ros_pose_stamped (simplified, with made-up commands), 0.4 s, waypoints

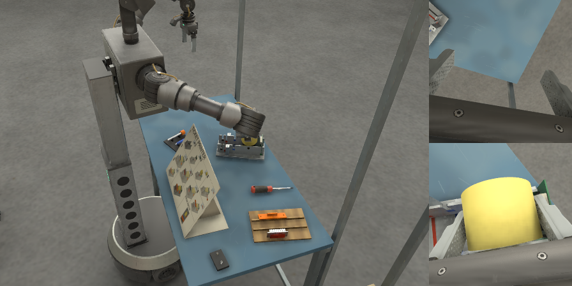R 534 -221 953, 45 48 -76, 84 -52 17, 80. L 362 140 1333, 0 0 -100, 0 100 0, 110. Base. Camera -248 -1452 2124, 33 69 -64, 91 -42 0
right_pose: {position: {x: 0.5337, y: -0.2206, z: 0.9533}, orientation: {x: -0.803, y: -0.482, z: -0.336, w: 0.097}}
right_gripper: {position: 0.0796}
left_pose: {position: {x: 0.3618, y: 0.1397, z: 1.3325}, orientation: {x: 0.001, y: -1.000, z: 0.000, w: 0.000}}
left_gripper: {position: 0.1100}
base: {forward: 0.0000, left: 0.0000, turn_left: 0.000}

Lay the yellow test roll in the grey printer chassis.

right_pose: {position: {x: 0.5331, y: -0.2209, z: 0.9437}, orientation: {x: -0.803, y: -0.482, z: -0.337, w: 0.097}}
right_gripper: {position: 0.0672}
left_pose: {position: {x: 0.3611, y: 0.1396, z: 1.3327}, orientation: {x: 0.001, y: -1.000, z: 0.000, w: 0.000}}
